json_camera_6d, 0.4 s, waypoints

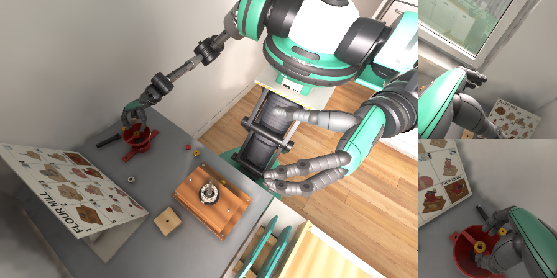R -293 -46 811, -15 84 52, -96 -24 12, 40, tips 15 19 124, 24 74 125, 6 74 125, -10 40 66, -21 39 60. L 99 3 296, -92 -3 39, 26 -81 52, 96, tips 15 12 123, 21 -106 124, 4 -106 125, -13 -107 122, -28 -104 102. Base. Camera 775, 5 -57 -82
{"right": {"position": [-0.293, -0.046, 0.811], "rotation": [-0.223, 0.486, -0.845, -0.964, -0.239, 0.117], "gripper": 0.040, "thumb": [0.015, 0.019, 0.124], "index": [0.024, 0.074, 0.125], "middle": [0.006, 0.074, 0.125], "ring": [-0.010, 0.040, 0.066], "little": [-0.021, 0.039, 0.060]}, "left": {"position": [0.099, 0.003, 0.296], "rotation": [-0.303, -0.582, -0.755, 0.256, -0.812, 0.524], "gripper": 0.096, "thumb": [0.015, 0.012, 0.123], "index": [0.021, -0.106, 0.124], "middle": [0.004, -0.106, 0.125], "ring": [-0.013, -0.107, 0.122], "little": [-0.028, -0.104, 0.102]}, "base": [0.000, 0.000, 0.000]}

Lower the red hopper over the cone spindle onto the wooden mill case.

{"right": {"position": [-0.295, -0.023, 0.835], "rotation": [-0.229, 0.484, -0.845, -0.962, -0.247, 0.119], "gripper": 0.040, "thumb": [0.015, 0.019, 0.124], "index": [0.024, 0.074, 0.125], "middle": [0.006, 0.074, 0.125], "ring": [-0.010, 0.040, 0.066], "little": [-0.021, 0.039, 0.060]}, "left": {"position": [0.099, 0.003, 0.295], "rotation": [-0.303, -0.582, -0.755, 0.256, -0.812, 0.524], "gripper": 0.096, "thumb": [0.015, 0.012, 0.123], "index": [0.021, -0.106, 0.124], "middle": [0.004, -0.106, 0.125], "ring": [-0.013, -0.107, 0.122], "little": [-0.028, -0.104, 0.102]}, "base": [0.000, 0.000, 0.000]}
